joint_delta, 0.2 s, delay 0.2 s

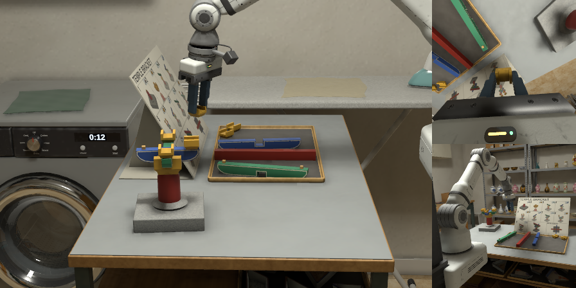R joints 1 41 79 -5 54 33, 714 -23 194, 11 -7 -99, 52 85 0, 31. Torso joints 557. Base. Camera 534 1645 648, 8 -95 -31, -100 -8 -2

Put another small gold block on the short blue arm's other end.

R429543379513574415494 B500500500
